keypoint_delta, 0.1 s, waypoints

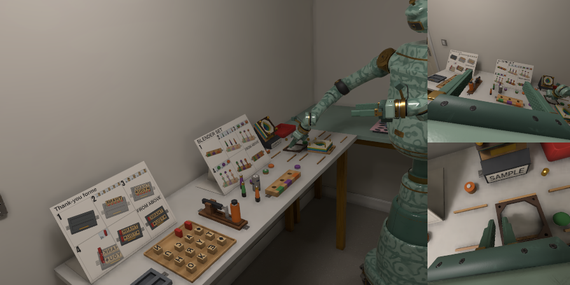R 358 790 1829, -44 82 37, 65 0 76, 16. L 470 403 1180, -88 7 46, 47 11 88, 110. Base. Camera 837, -5 37 93, 99 12 0

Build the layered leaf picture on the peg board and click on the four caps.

R495514504501500500501500500 L501500500 B500500500
